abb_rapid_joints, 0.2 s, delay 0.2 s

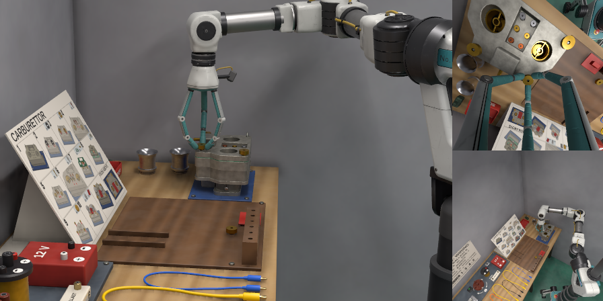R joints 82 114 -86 95 -87 85 104, 251 -655 123, 1 0 -100, 53 85 1, 18, tips 0 -14 199, 13 8 199, -14 9 199. Torso joints 394. Base. Camera 1109 966 644, -48 -83 -28, -87 49 2
MoveAbsJ [82.0,113.7,-86.3,95.1,-86.9,84.8,103.5], vmax, fine, tool0;
g_MoveTo 18.3;
Set_thumb [0.0,-14.0,198.9];
Set_index [13.2,7.9,199.4];
Set_middle [-14.4,9.4,199.0];
Set_torso [394.0];
Set_base [0.0,0.0,0.0];

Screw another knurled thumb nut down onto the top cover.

MoveAbsJ [83.7,113.4,-88.1,95.6,-88.0,84.8,164.2], vmax, fine, tool0;
g_MoveTo 3.2;
Set_thumb [-1.0,-8.0,196.9];
Set_index [0.1,4.9,195.5];
Set_middle [-2.6,0.4,194.1];
Set_torso [400.9];
Set_base [0.0,-0.1,0.0];
